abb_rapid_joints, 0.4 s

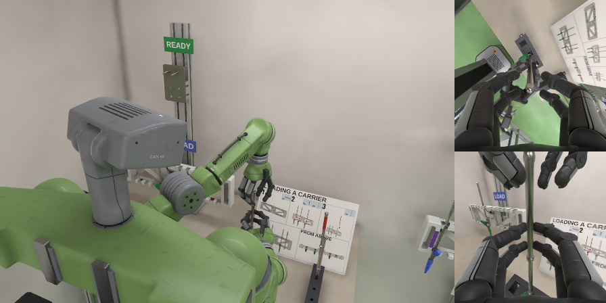R joints 3 -26 39 100 72 -47 50, 593 -88 319, 86 51 0, 51 -86 1, 5, tips 19 -10 146, 18 11 146, -18 10 146, -18 -11 146. L joints -30 63 45 9 73 -163 -110, 590 -96 408, 0 0 -100, 83 -55 0, 34, tips 18 25 146, 18 -25 147, -18 -25 147, -18 25 147. Torso joints 810. Base. Camera -293 -333 1056, 83 33 -46, 38 -93 2
T_ROB_R: MoveAbsJ [3.4,-25.8,39.5,100.1,71.9,-47.3,49.7], vmax, fine, tool0;
T_ROB_R: g_MoveTo 4.8;
T_ROB_R: Set_thumb [18.6,-10.3,146.4];
T_ROB_R: Set_index [18.4,10.6,146.3];
T_ROB_R: Set_middle [-18.4,10.3,146.0];
T_ROB_R: Set_ring [-18.4,-11.1,146.2];
T_ROB_L: MoveAbsJ [-30.0,63.4,45.4,9.4,73.2,-162.9,-110.5], vmax, fine, tool0;
T_ROB_L: g_MoveTo 34.0;
T_ROB_L: Set_thumb [18.1,24.8,146.5];
T_ROB_L: Set_index [18.4,-25.2,146.7];
T_ROB_L: Set_middle [-18.4,-24.9,146.8];
T_ROB_L: Set_ring [-18.4,25.1,146.7];
Set_torso [809.6];
Set_base [0.0,0.0,0.0];

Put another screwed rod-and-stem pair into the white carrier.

T_ROB_R: MoveAbsJ [3.4,-25.8,39.6,100.1,71.6,-47.4,50.0], vmax, fine, tool0;
T_ROB_R: g_MoveTo 0.0;
T_ROB_R: Set_thumb [18.5,1.1,141.6];
T_ROB_R: Set_index [18.4,-6.3,138.4];
T_ROB_R: Set_middle [-18.4,-5.6,139.0];
T_ROB_R: Set_ring [-18.4,5.4,138.8];
T_ROB_L: MoveAbsJ [-24.6,62.8,46.4,9.2,74.4,-164.1,-114.8], vmax, fine, tool0;
T_ROB_L: g_MoveTo 34.2;
T_ROB_L: Set_thumb [18.1,25.0,146.5];
T_ROB_L: Set_index [18.4,-25.3,146.7];
T_ROB_L: Set_middle [-18.4,-25.0,146.7];
T_ROB_L: Set_ring [-18.4,25.4,146.7];
Set_torso [808.7];
Set_base [0.1,0.1,0.0];
